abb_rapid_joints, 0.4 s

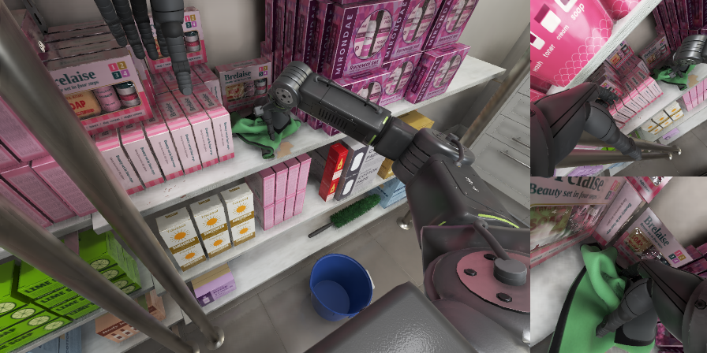R joints 58 52 -51 90 51 -66 31, 629 -315 1023, 6 0 -100, 100 0 6, 81, tips 12 -11 103, 18 89 104, 3 90 105, -10 90 102, -24 88 86. L joints 157 4 -109 93 120 -74 79, 403 -82 1328, 0 0 -100, -100 0 0, 81, tips 13 10 103, 18 -89 104, 3 -90 105, -11 -90 102, -24 -88 86. Torso joints 773. Camera 122 -40 1443, 59 -33 -74, -49 -87 0
T_ROB_R: MoveAbsJ [58.5,52.5,-51.2,89.7,50.8,-66.4,30.7], vmax, fine, tool0;
T_ROB_R: g_MoveTo 80.6;
T_ROB_R: Set_thumb [11.9,-11.0,103.0];
T_ROB_R: Set_index [17.7,89.1,104.2];
T_ROB_R: Set_middle [3.4,89.7,105.3];
T_ROB_R: Set_ring [-10.5,90.0,102.2];
T_ROB_R: Set_little [-23.6,87.9,85.7];
T_ROB_L: MoveAbsJ [156.6,4.3,-109.2,92.9,119.9,-74.0,79.2], vmax, fine, tool0;
T_ROB_L: g_MoveTo 80.6;
T_ROB_L: Set_thumb [12.7,10.3,103.3];
T_ROB_L: Set_index [17.7,-89.0,104.3];
T_ROB_L: Set_middle [3.3,-89.5,105.3];
T_ROB_L: Set_ring [-10.5,-90.1,102.1];
T_ROB_L: Set_little [-23.7,-87.9,85.7];
Set_torso [773.3];

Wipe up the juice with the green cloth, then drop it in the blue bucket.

T_ROB_R: MoveAbsJ [58.4,52.7,-51.0,90.0,50.7,-66.3,30.8], vmax, fine, tool0;
T_ROB_R: Set_thumb [12.5,-10.3,103.3];
T_ROB_R: Set_index [17.8,89.0,104.3];
T_ROB_R: Set_middle [3.3,89.6,105.3];
T_ROB_R: Set_ring [-10.6,89.9,102.2];
T_ROB_L: MoveAbsJ [156.6,4.3,-109.2,92.8,119.9,-74.1,79.2], vmax, fine, tool0;
